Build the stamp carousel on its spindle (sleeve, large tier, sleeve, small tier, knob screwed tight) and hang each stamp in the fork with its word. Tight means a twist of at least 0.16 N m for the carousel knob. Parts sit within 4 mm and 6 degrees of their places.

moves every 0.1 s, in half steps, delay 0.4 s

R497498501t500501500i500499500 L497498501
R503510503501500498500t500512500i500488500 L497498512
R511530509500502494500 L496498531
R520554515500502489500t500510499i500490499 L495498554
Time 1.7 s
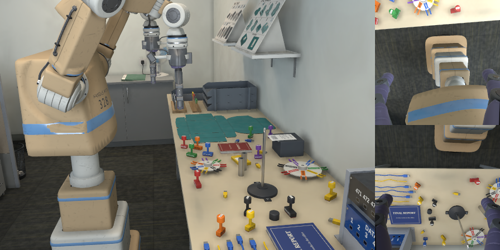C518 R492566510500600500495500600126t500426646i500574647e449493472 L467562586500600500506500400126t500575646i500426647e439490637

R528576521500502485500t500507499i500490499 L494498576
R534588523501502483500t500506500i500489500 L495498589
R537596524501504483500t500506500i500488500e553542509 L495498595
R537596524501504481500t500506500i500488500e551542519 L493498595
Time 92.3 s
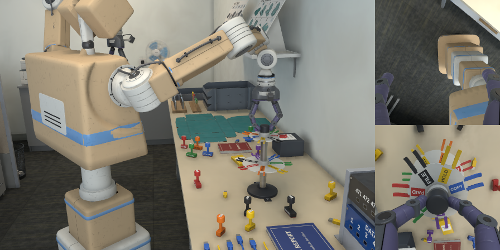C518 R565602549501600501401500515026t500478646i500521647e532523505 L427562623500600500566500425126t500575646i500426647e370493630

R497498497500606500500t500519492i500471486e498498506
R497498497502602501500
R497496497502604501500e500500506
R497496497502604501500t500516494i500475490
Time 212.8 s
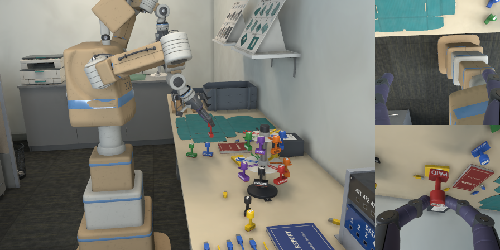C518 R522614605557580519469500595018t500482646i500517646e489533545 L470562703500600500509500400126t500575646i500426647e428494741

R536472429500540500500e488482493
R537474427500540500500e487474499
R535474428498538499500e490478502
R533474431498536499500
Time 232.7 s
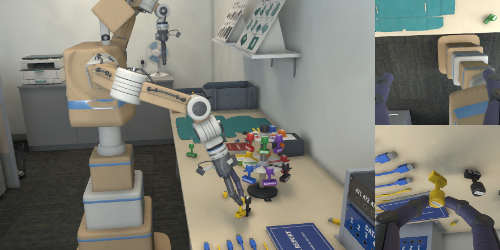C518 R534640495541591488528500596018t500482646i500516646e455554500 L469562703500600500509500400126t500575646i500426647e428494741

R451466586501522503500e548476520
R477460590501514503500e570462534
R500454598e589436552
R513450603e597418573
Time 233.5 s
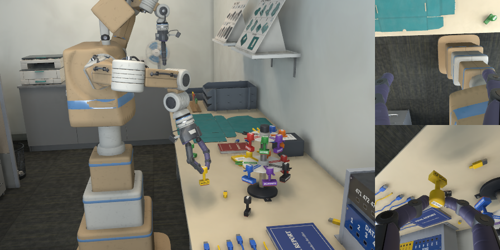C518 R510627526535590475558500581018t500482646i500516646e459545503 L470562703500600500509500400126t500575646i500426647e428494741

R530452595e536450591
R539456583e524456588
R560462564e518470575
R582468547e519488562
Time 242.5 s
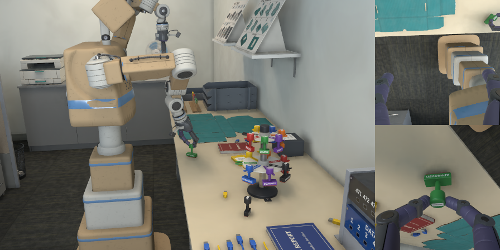C518 R501649638529591531428500569018t500483646i500517646e494550576 L470562703500600500509500400126t500575646i500426647e428494741

R518462432500524500500e496458453
R528472412500532500500
R535478402500538500500
R538480399500540500500
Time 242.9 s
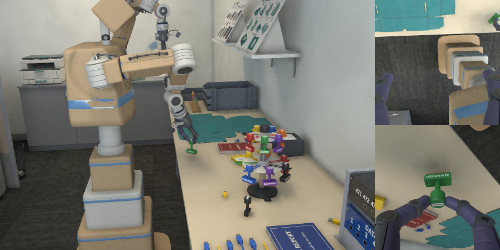C518 R501643634530591530430500572018t500483646i500517646e494546574 L469562703500600500509500400126t500575646i500426647e428494741

R537480401500538500500
R535480400498538499500
R535480400498540499500e482500425
R538480399500540500500e477500425
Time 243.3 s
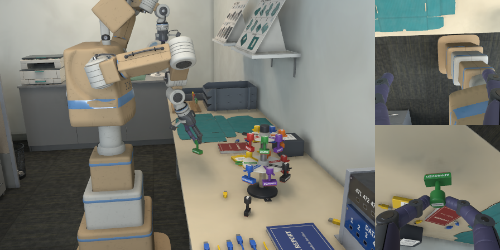C518 R508637616536591522449500586018t500483646i500517646e493539562 L470562703500600500509500400126t500575646i500426647e428494741

R537482401500540500500
R538480399498540499500e474500439
R538478399498540499500e473508441
R537480403500538500500
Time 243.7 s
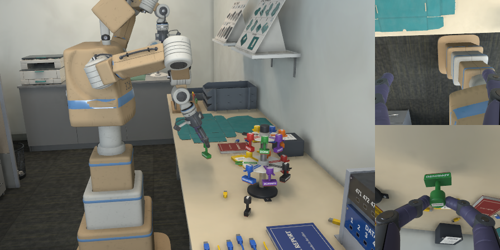C518 R516634598541591512472500596018t500483646i500517646e490537546 L469562703500600500509500400126t500575646i500426647e428494741

R537480401500540500500
R535482406498538499500
R529484421498532499500
R521486444498522499500
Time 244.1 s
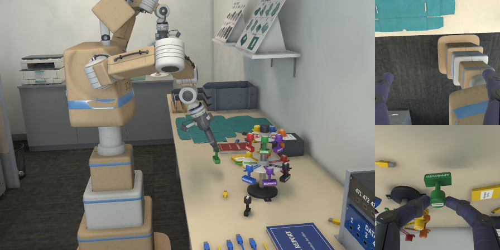C518 R525630574542591499503499600018t500483646i500517646e485537532 L470562703500600500509500400126t500575646i500426647e428494741

R510490472498512499500
R502494490
hold
hold
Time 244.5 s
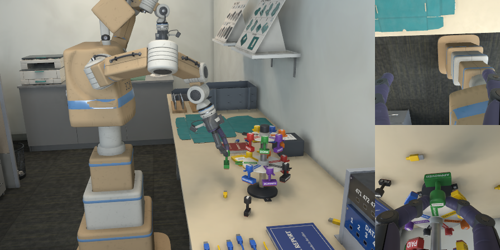C518 R532627556540591489528499596018t500483646i500517646e480538524 L470562703500600500509500400126t500575646i500426647e428494741

hold
hold
R497498503
R498498506
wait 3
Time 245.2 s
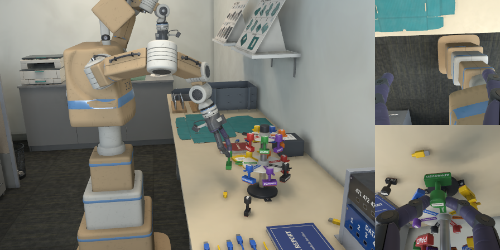C518 R534627553540591487531500595018t500483646i500517646e479538523 L470562703500600500509500400126t500575646i500426647e428494741

R504502500
R512508496
R524510495
R531510493
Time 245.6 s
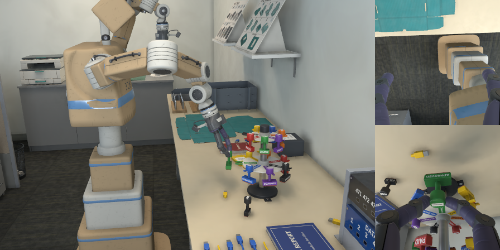C518 R534627554540591487531500595018t500483646i500517646e479538524 L470562703500600500509500400126t500575646i500426647e428494741

R535510493e513524510
R531508493
R521510496
R509508499t500507498i500491497
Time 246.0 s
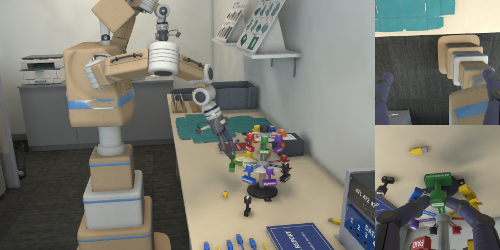C518 R537629553540591487531500595018t500483646i500517646e480539525 L470562703500600500509500400126t500575646i500426647e428494741

Rt500502499i500497499
Rt500499500i500501500
R497496501t500497500i500503500
Rt500495500i500505500
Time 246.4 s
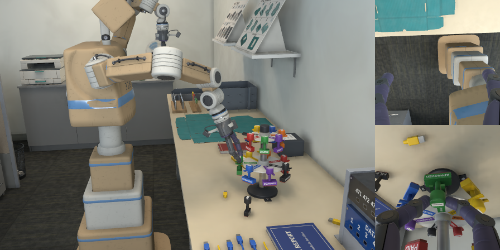C518 R544632552540591487531500595018t500483646i500517646e483543526 L470562703500600500509500400126t500575646i500426647e428494741

Rt500494500i500505500
Rt500496500
R497494501
R491484501
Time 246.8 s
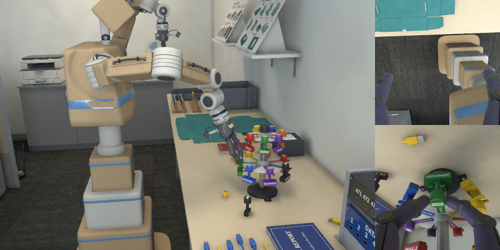C518 R544632552540591487531500595023t500480646i500520647e483543526 L470562703500600500509500400126t500575646i500426647e428494741

R482472501t500498500i500503500
R466460494
R450456484500498500500t500498500i500502500
R446466464
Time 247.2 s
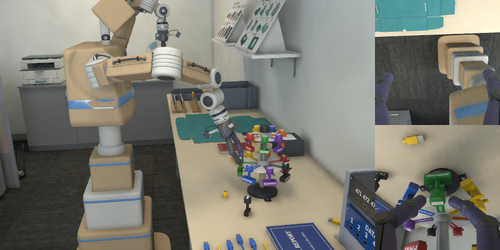C518 R544632552540591487531500595032t500475646i500524647e483543526 L470562703500600500509500400126t500575646i500426647e428494741

R454482448499498502500
R477506432499498502500
R499526419500496500500e461520460
R513540412e465536464
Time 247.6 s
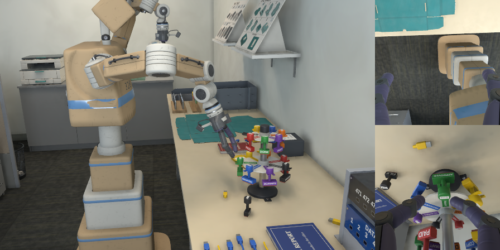C518 R536624550541590487530500595036t500473646i500526647e478540521 L470562703500600500509500400126t500575646i500426647e428494741

R520542411498496499500e471542471
R521542409
R520540415
R516532431500498500500
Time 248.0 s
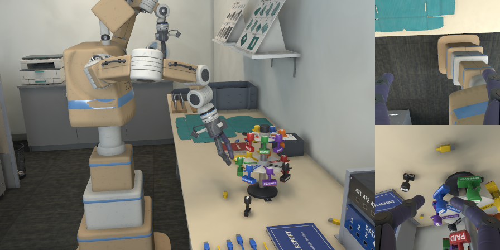C518 R533627535541591488528500596037t500473646i500526647e469542511 L470562703500600500509500400126t500575646i500426647e428494741

R509522452
R504510476499498497500
hold
R497496501
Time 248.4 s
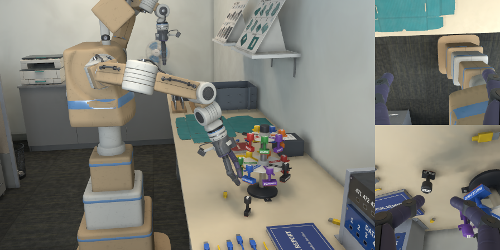C518 R538637516540591489527500596037t500473646i500526647e464549506 L470562703500600500509500400126t500575646i500426647e428494741

hold
R499498502
R504506502
R508516501
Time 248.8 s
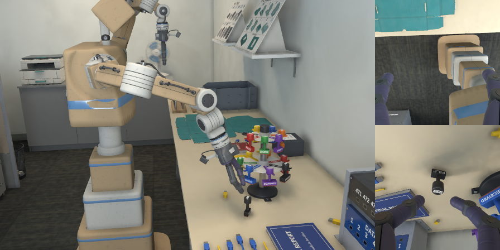C518 R539639512541591489525500597037t500473646i500526647e463551505 L470562703500600500509500400126t500575646i500426647e428494741

R512530498502502501500
R514536497t500505500i500495500
R514532497
R512526498t500505500i500495500
R506512500t500505500i500495500
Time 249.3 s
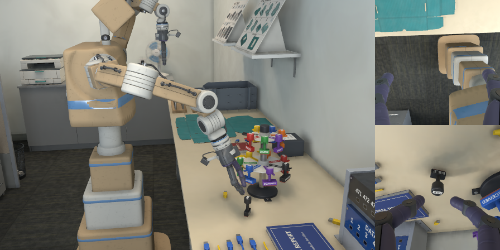C518 R541641511541590489525500597037t500473646i500526647e465552506 L470562703500600500509500400126t500575646i500426647e428494741

R499502502t500505500i500495500
Rt500505500i500495500
Rt500502500i500495500
Rt500502499i500495498
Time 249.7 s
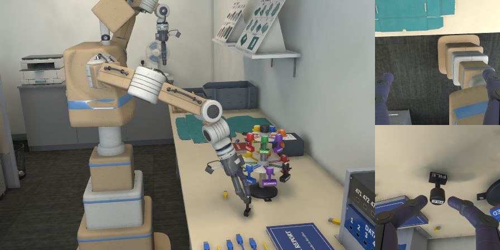C518 R544648511541591489526500597029t500477646i500523647e469556509 L470562703500600500509500400126t500575646i500426647e428494741

Rt500506497i500490496
R497494501t500509496i500487494
R495482502
R491468505t500509497i500488496
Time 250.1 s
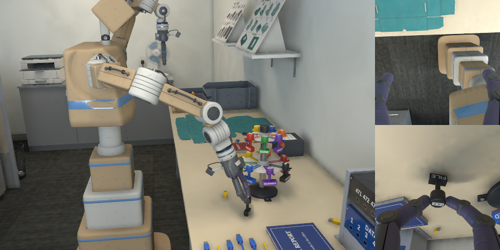C518 R544649511541591489526500597020t500482646i500519647e469556510 L469562703500600500509500400126t500575646i500426647e428494741

R486448512
R483434521
R479422535
R474416546
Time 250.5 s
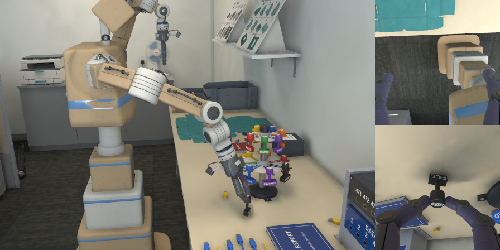C518 R544648511541591490526499597018t500482645i500517646e469556509 L470562703500600500509500400126t500575646i500426647e428494741

R473414554499498502500
R472412557e497462503
R471412559e501460507
R473414560e509456515
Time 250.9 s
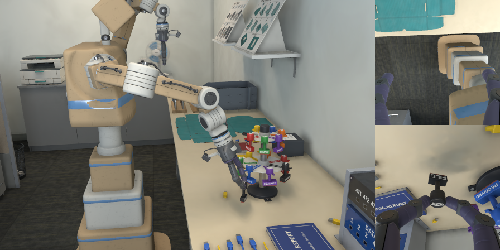C518 R541636515541591490526499597018t500483645i500517646e464550506 L469562703500600500509500400126t500575646i500426647e428494741

R477420564e517454522
R487430568e524446532
R504446578e538440549
R521462585500498500500e547442563
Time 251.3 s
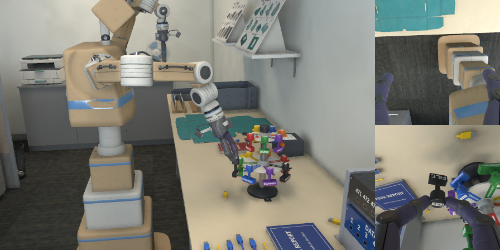C518 R535619526541591490525500597018t500483645i500517646e462543506 L470562703500600500509500400126t500575646i500426647e428494741

R531474591
R533480587
R527486574
R519488553
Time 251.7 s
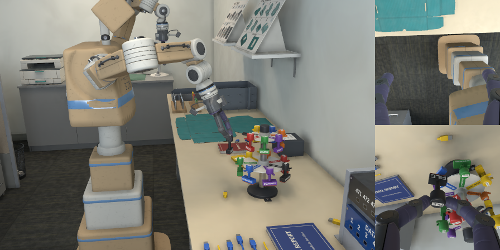C518 R533605539541591489525500597018t500483645i500517646e466533512 L469562703500600500509500400126t500575646i500426647e428494741

R509492530
hold
hold
hold
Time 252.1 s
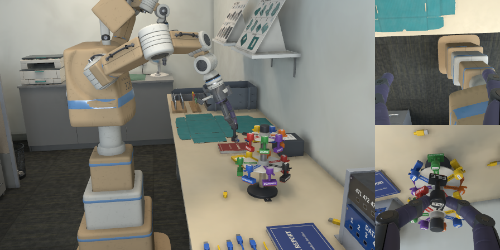C518 R539601557541591489525500597018t500483645i500517646e476526526 L470562703500600500509500400126t500575646i500426647e428494741

hold
hold
R498496499
hold
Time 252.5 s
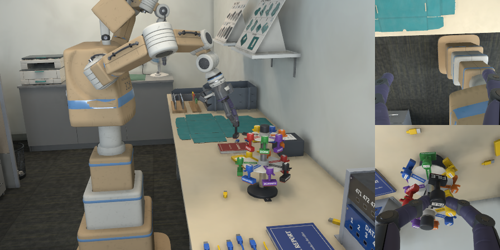C518 R541600560541591490525500597018t500483645i500517646e478525529 L470562703500600500509500400126t500575646i500426647e428494741

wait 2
R504504495
R511510489503500499500
R522514483
R529512482
R531510483
R528508486
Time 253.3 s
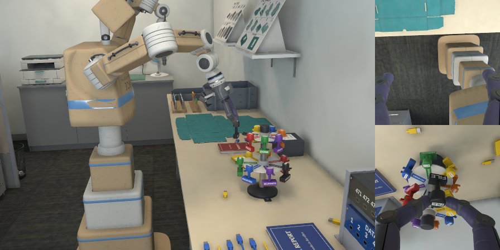C518 R541601560541591490525500597018t500483645i500517646e478526529 L469562703500600500509500400126t500575646i500426647e428494741

R516508492
R508508497t500506498i500490497
Rt500502499i500497499
Rt500499500i500501500
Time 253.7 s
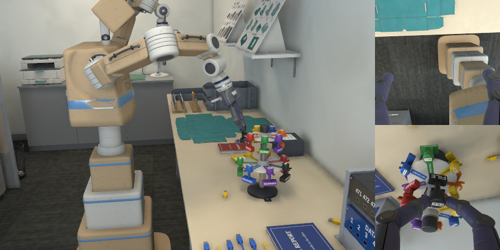C518 R547604556541591491525498597018t500483645i500517646e479528529 L470562703500600500509500400126t500575646i500426647e428494741

Rt500497500i500503500
Rt500495500i500505500
Rt500494500i500505500
Rt500496500
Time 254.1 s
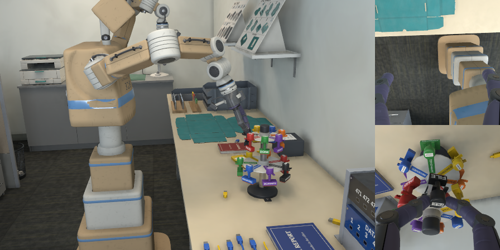C518 R550606555541591491524499597019t500482646i500518647e480530529 L470562703500600500509500400126t500575646i500426647e428494741

R496494500
R490484502
R480472507t500494501i500506500
R458464517t500482501i500518500e484474496
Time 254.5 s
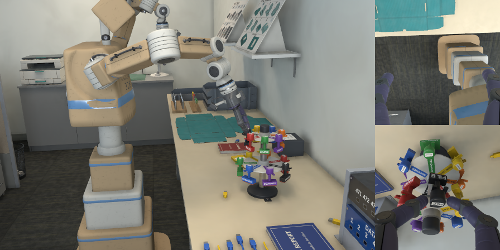C518 R550606555541591491525498597027t500478646i500521647e480530529 L470562703500600500509500400126t500575646i500426647e428494741

R436462528t500471500i500529500e479466493
R417466537500502500500t500464500i500536500e475458498
R405470545t500466499i500533499e473448508
R403478546t500479499i500523499e475446518
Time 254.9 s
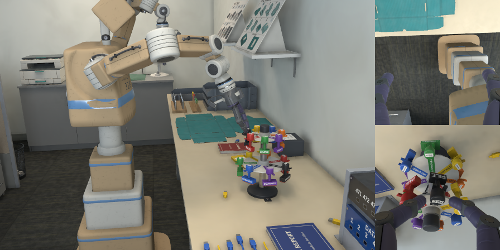C518 R549604555542590491524498597032t500475646i500524647e479529528 L470562703500600500509500400126t500575646i500426647e428494741

R405480545498500504500e476442527
R419482538e480452526
R439486526e487470521
R466492514
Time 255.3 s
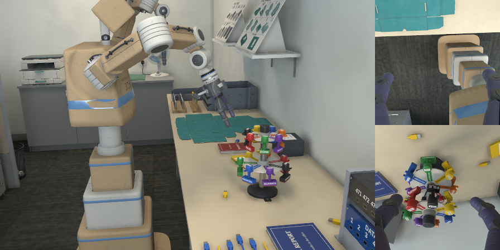C518 R533597562542590491525498597112t500434647i500562648e474520527 L469562703500600500509500400126t500575646i500426647e428494741

hold
R497498501
R497498501
hold
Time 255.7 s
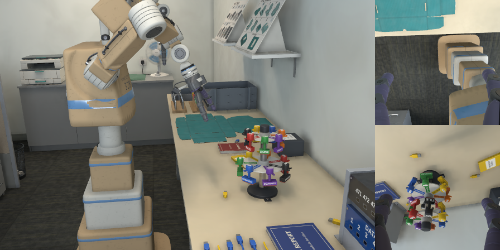C518 R516593570542590490525499597126t500425646i500574647e469510531 L469562703500600500509500400126t500575646i500426647e428494741

hold
hold
hold
hold
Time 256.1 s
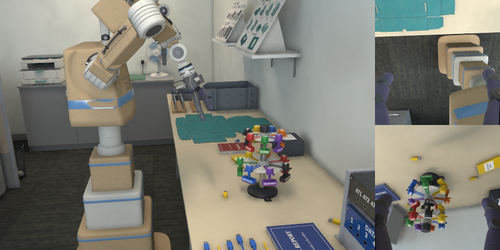C518 R515593570541591490525499597126t500425646i500574647e469509532 L470562703500600500509500400126t500575646i500426647e428494741

hold
hold
hold
hold
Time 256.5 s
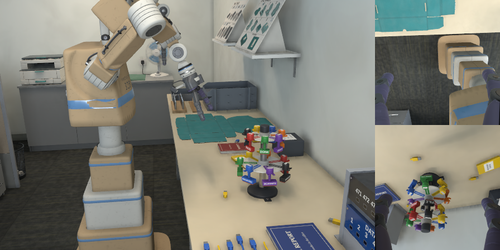C518 R515593570541591490525499597126t500425646i500574647e469509532 L470562703500600500509500400126t500575646i500426647e428494741

hold
hold
hold
hold
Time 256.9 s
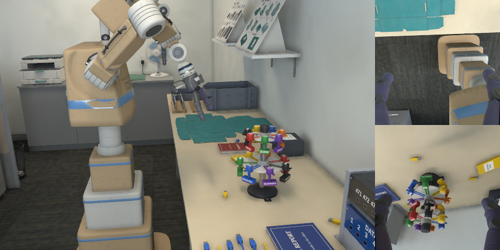C518 R515593570541591490525499597126t500425646i500574647e469510532 L470562703500600500509500400126t500575646i500426647e428494741

done
